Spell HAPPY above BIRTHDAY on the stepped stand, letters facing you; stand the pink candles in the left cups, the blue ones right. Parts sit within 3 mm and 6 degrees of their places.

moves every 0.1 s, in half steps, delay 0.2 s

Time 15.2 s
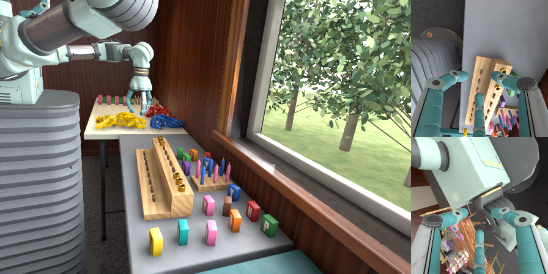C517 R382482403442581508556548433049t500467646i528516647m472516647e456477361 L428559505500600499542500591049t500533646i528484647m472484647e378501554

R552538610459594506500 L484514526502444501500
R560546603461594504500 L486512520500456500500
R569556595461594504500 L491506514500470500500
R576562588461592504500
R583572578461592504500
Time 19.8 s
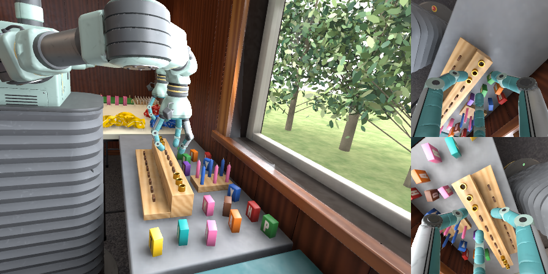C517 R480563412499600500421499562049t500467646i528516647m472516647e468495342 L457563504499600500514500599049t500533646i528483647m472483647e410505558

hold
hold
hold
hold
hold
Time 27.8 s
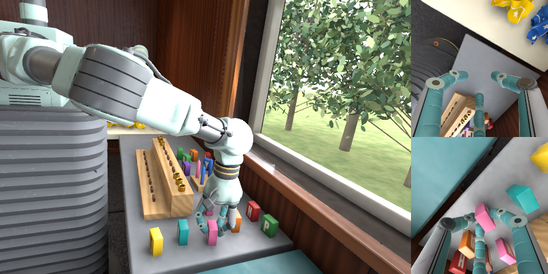C517 R513599374499600500442499582021t500487647i524514649m489508646e464513331 L412559560500600500520500598049t500533646i528483647m472483647e344506580

R472388537500494500500
R455390561500492500500
R439402584500492500500
R428424601500492500500
R420442610499492502500e528468541
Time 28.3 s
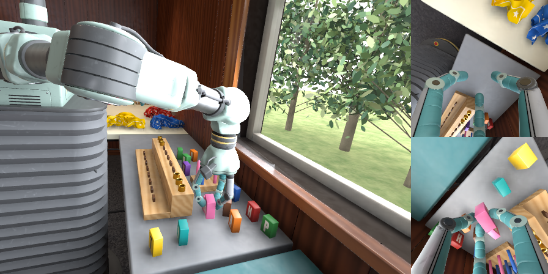C517 R507580382500600500439499579021t500487647i525514649m489508646e462505330 L412559560500600500520500598049t500533646i528483647m472483647e344506580

R416458615499494502500e537472556
R415470619499494502500
R414482621500492500500
R413488623502492501500 L498498499
R413496623502492501500
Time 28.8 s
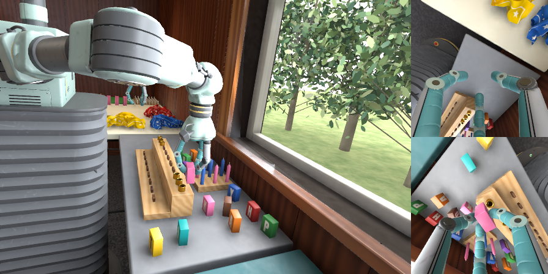C517 R493572403500600499436500577021t500487647i525514649m489508646e467501337 L412559560500600500520500598049t500533646i528483647m472483647e344506580

R414500621502492501500
R414506621502492501500e547504613
R414510621502492501500
R413516620502492501500
R414520621502492501500
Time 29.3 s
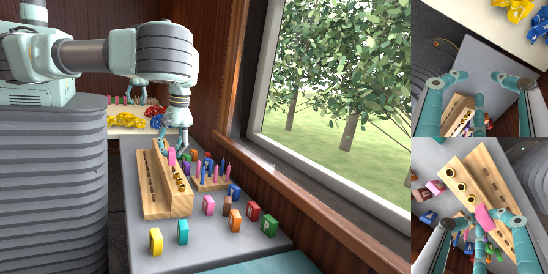C517 R475572430499600499431500573021t500487647i525514649m489508646e478500361 L412559560500600500520500598049t500533646i528483647m472483647e344506580

R413526620502492501500
R415530619502492501500
R418538616500492500500
R420546610500494500500
R433554592500494500500
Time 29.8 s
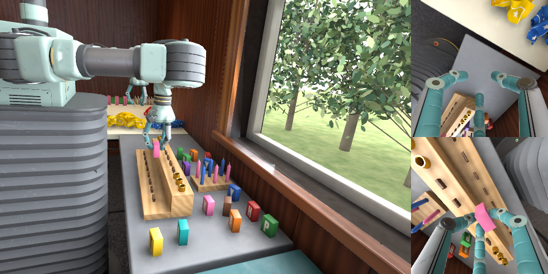C517 R458578454499600499427500569021t500487647i525514649m489508646e483506389 L412559560500600500520500598049t500533646i528483647m472483647e344506580

R449556569502494501500e487542592
R470546540e490536554
R485530519e494522526
R493516505
hold
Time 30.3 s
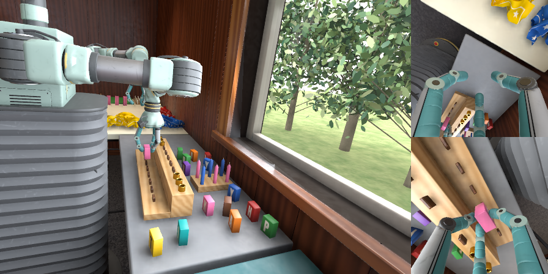C517 R449588468498600499425500566021t500487647i525514649m489508646e481514407 L412559560500600500520500598049t500533646i528483647m472483647e344506580

hold
hold
hold
R498498493500504500500
R499502489501506498500
R499506489
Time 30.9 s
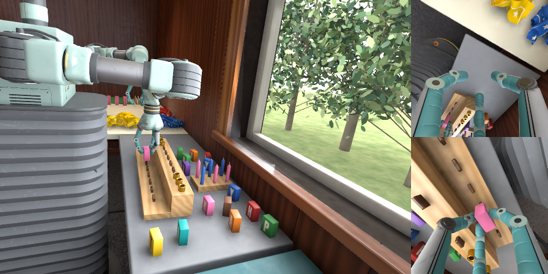C517 R448589468498600499425499566021t500487647i525514649m489508646e481514407 L412559560500600500520500598049t500533646i528483647m472483647e344506580

R499512492
R498516496
R500520497
R498522499
R498520499
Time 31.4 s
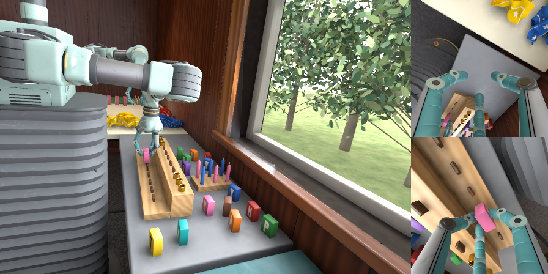C517 R448592467499600500427499568021t500487647i525514649m489508646e481516406 L412559560500600500520500598049t500533646i528483647m472483647e344506580

R498514499
hold
hold
R498500496
hold
hold
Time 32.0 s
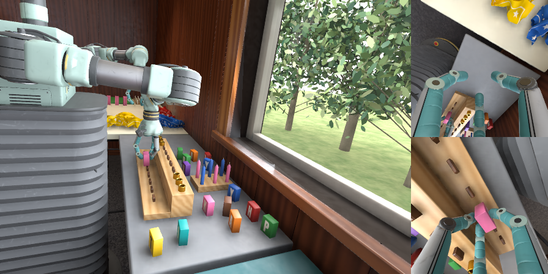C517 R449594467499600500427499568020t500487647i525514649m489508645e481518406 L412559560500600500520500598049t500533646i528483647m472483647e344506580

Rt500495499i505503500m496502500
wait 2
Rt500494500i504502500m496503500
Rt500497501i501501500m498502500
Rm499501500
Ri499499500
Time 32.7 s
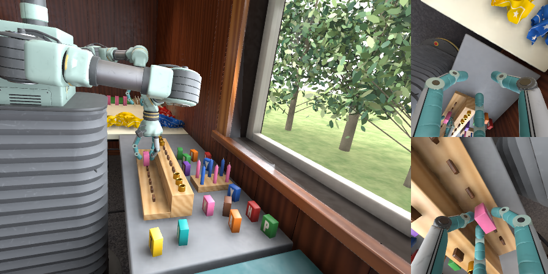C517 R449595467499600500427499568031t500481646i530517649m485510645e481519406 L412559560500600500520500598049t500533646i528483647m472483647e344506580

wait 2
R498478499
R500456500
R500438500
R505430497498500499500t500501500i501501499m500499501
R525430485500498497500
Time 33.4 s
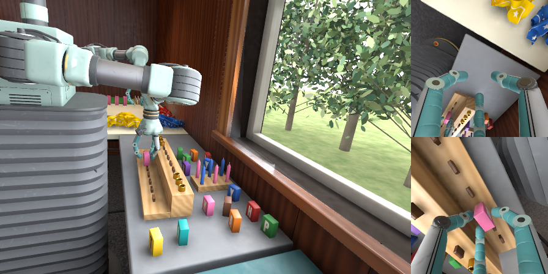C517 R449591467499600500427499568033t500480647i529517649m484511645e481515406 L412559560500600500520500598049t500533646i528483647m472483647e344506580

R554436469501494496500i502501499
R583448452502490494500i501501499
R606460440504488493500
R618472434502488491500i500500499
R624480431502488491500
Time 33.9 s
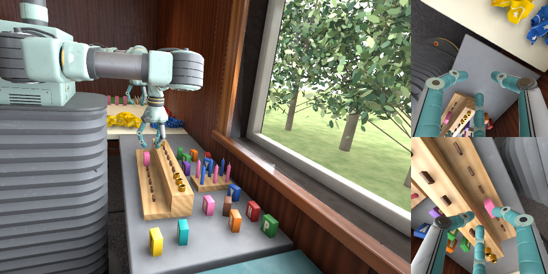C517 R458579462502600500425501566034t500480647i531518647m484510646e482505396 L412559560500600500520500598049t500533646i528483647m472483647e344506580

R625486432503488490500
R627492430503488490500
R628496432505486491500
R629502430505486491500
R629506430505486491500
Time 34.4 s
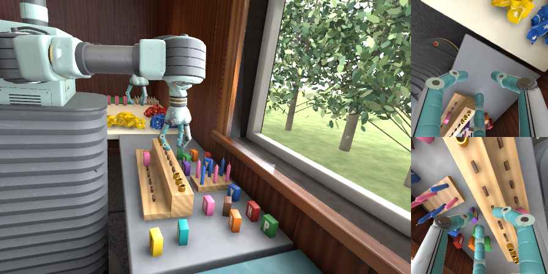C517 R480576451507600503420504560033t500480647i531518647m484510646e482502381 L412559560500600500520500598049t500533646i528483647m472483647e344506580

R627510430503488490500
R625514432503488490500e493510464
R626520435503486490500
R626530438505486491500
R621540441505488491500
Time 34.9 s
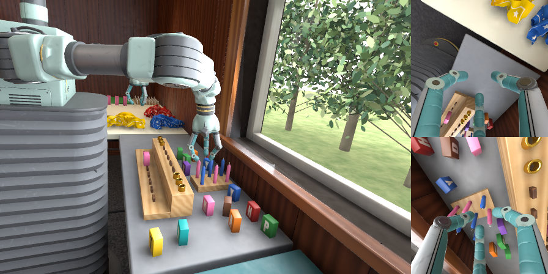C517 R509578437512599506415507552033t500480647i531518647m484510646e480503367 L412559560500600500520500598049t500533646i528483647m472483647e344506580

R600552453505490491500
R573556467504492493500
R542546483
R521530494
R507514498
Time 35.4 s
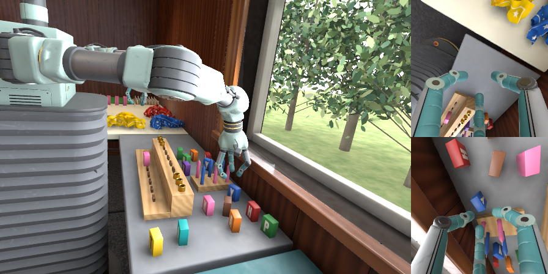C517 R530587428516598511411510545033t500480647i531518647m484510646e480511366 L412559560500600500520500598049t500533646i528483647m472483647e344506580

hold
hold
R498500499
hold
hold
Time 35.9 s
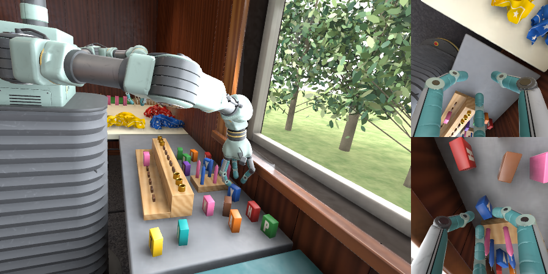C517 R532590427517598511411511545033t500480647i531518647m484510646e480512367 L412559560500600500520500598049t500533646i528483647m472483647e344506580

hold
R500510500501498498500
R502524501
R503534503503498500500
R506538502
R506532502
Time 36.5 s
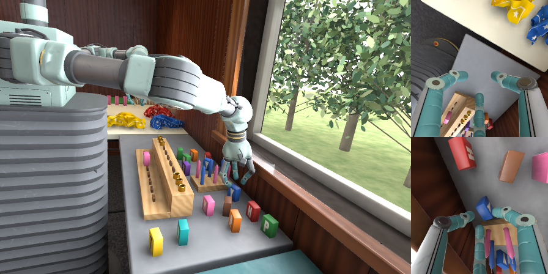C517 R532593428518598511411511544033t500480647i531518647m484510646e480515367 L412559560500600500520500598049t500533646i528483647m472483647e344506580

R502526501
R502514501
hold
hold
hold
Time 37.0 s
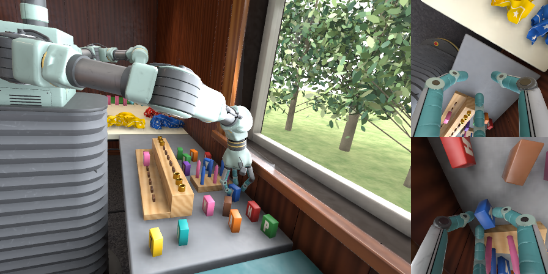C517 R533599428517598512411510544033t500480647i531518647m484510646e481518369 L412559560500600500520500598049t500533646i528483647m472483647e344506580

R497498497
hold
Rt500506499i495497500m503497500
Ri497498501
Ri497498501m503498500
Ri496498501m503499500
Ri495497500m502499500
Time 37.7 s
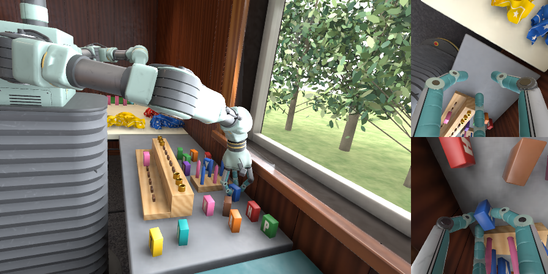C517 R533599428517598512411510544025t500486646i528516648m486508646e481518369 L412559560500600500520500598049t500533646i528483647m472483647e344506580

Ri495497500
Rt500501501i495497500m502499500
Ri494497499m503499500
Rm504500500
Rt500502500m505500499
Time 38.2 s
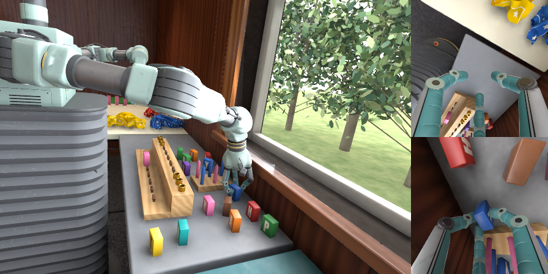C517 R533599428517598512411510544022t500486647i525514649m487506647e481518369 L412559560500600500520500598049t500533646i528483647m472483647e344506580

Rt500502499m505501498
Rt500502498m504502498
hold
hold
hold
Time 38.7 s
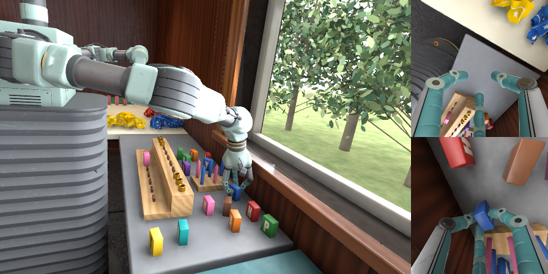C517 R533599428517598512411510544021t500487646i525514649m489507647e481518369 L412559560500600500520500598049t500533646i528483647m472483647e344506580

R494470495
R482442490499502502500
R455416479497506503500
R424404469495510506500
R398408461495512509500
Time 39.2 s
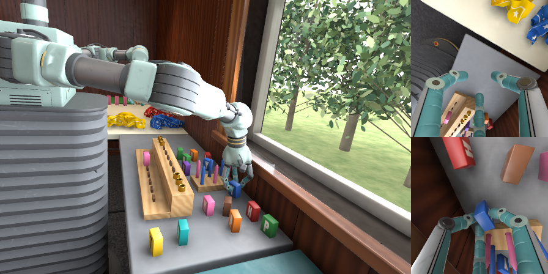C517 R531592427517598512411510545021t500487646i525514649m489507646e480514366 L412559560500600500520500598049t500533646i528483647m472483647e344506580

R383414456494514511500
R373428453494514511500e472448433
R369438452494516511500e469452436
R361450451494516511500
R357462450496516512500
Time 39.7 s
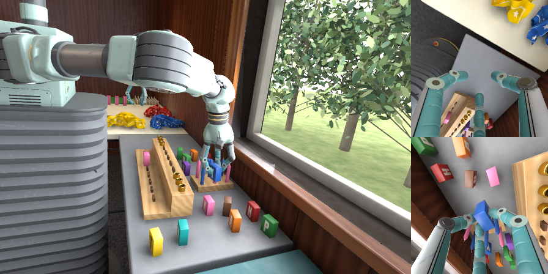C517 R509576419512599507415507552021t500487646i525514649m489507646e475502352 L412559560500600500520500598049t500533646i528483647m472483647e344506580

R356480449494516513500
R358498449494516513500
R367532454494514513500
R384560459496514512500
R416582470497512510500e496542486
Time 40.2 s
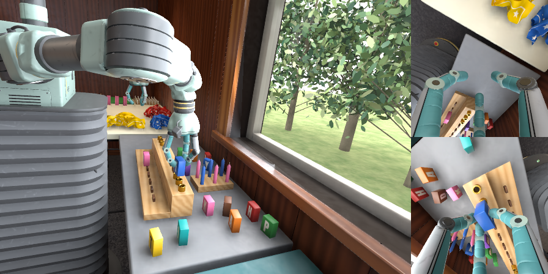C517 R481573410505600502421503561021t500487646i525514649m489507646e469501340 L412559560500600500520500598049t500533646i528483647m472483647e344506580

R447584480496510507500e503544497
R472566490498506506500e506534505
R487542494
R496520499
hold
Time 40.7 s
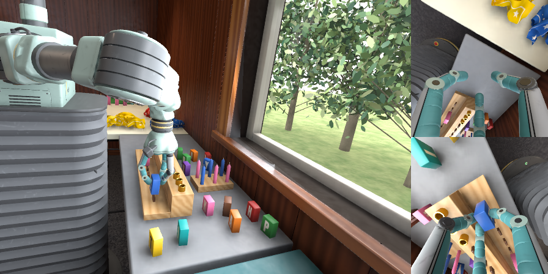C517 R470588406500600500425500566021t500487646i525514649m489507646e468508338 L412559560500600500520500598049t500533646i528483647m472483647e344506580

hold
hold
hold
R496500499504502493500
R494502501507502488500
R496506499507502488500
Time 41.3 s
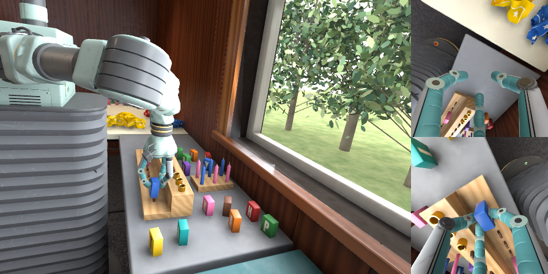C517 R470589406501600500425500566021t500487646i525514649m489507646e469509339 L412559560500600500520500598049t500533646i528483647m472483647e344506580

R497510497
R498514499
R498520499
R498520499
R498518499
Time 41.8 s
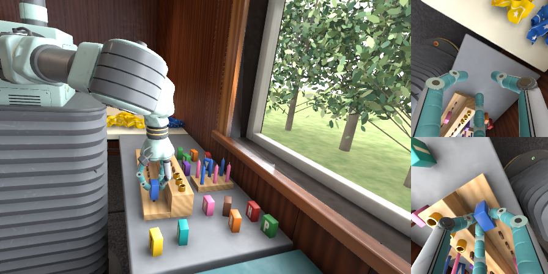C517 R469591406506600503426502567020t500487646i525514649m489507646e468511337 L412559560500600500520500598049t500533646i528483647m472483647e344506580

R498512499
hold
hold
hold
Rt500495499i505503500m496502500
hold
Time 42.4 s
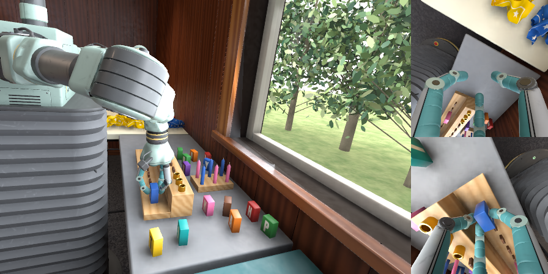C517 R469594406506600503426502567020t500487646i525514649m489507646e468513337 L412559560500600500520500598049t500533646i528483647m472483647e344506580

Rt500495499
Rt500496500i504502499m496502500
Rt500498501i502501498
hold
Rt500500501
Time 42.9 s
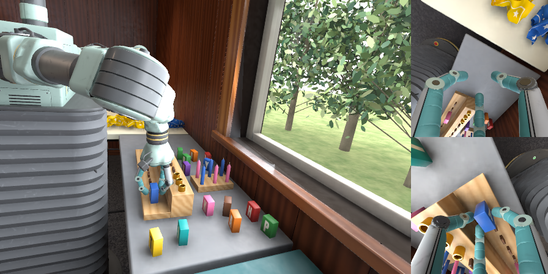C517 R469595406506600503426502567033t500481645i531518648m484510646e468513337 L412559560500600500520500598049t500533646i528483647m472483647e344506580

Rm500499501
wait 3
R498478499
R497458497
R498442499
R498436493
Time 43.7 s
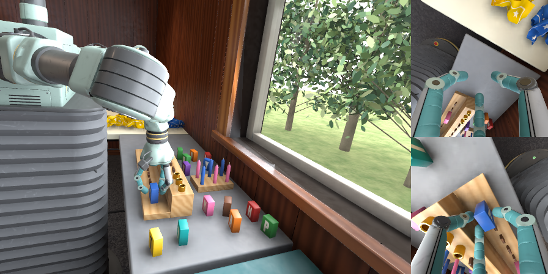C517 R469593406506600503426502567034t500481646i531518647m483509647e468513337 L412559560500600500520500598049t500533646i528483647m472483647e344506580

R506442471500498500500
R512452440499496502500e456472443
R522470407497492503500e434484420
R525488384496490505500e418494407
R528502373496488505500e411506409
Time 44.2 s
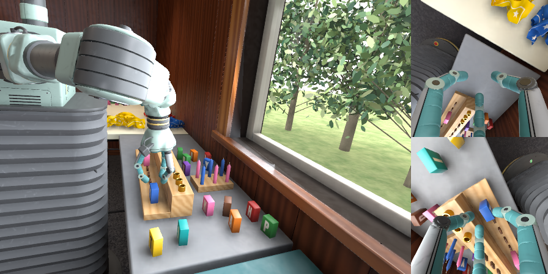C517 R471582401506600503425502566034t500481646i531518647m483509647e464507332 L412559560500600500520500598049t500533646i528483647m472483647e344506580

R529514369496488505500e412514421
R531522370496488505500
R530528375496488505500
R523536392497488503500
R517538416497490503500
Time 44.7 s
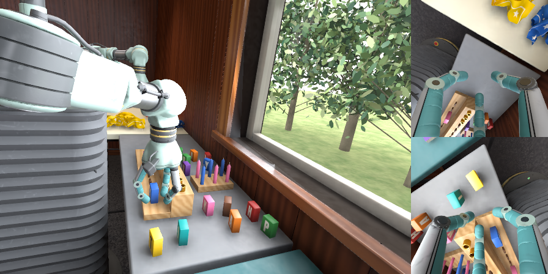C517 R478585373502600501419501559034t500481646i531518647m483509647e444509313 L412559560500600500520500598049t500533646i528483647m472483647e344506580

R509534448
R506524474
hold
R500504497
R497500500
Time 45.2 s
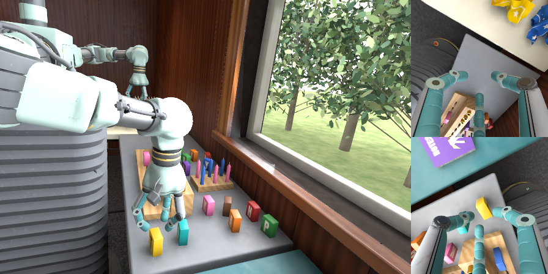C517 R480591363500600500417500556034t500481646i531518647m483509647e439511309 L412559560500600500520500598049t500533646i528483647m472483647e344506580

hold
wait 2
R499500502
R497506503
R497514503
R497520503
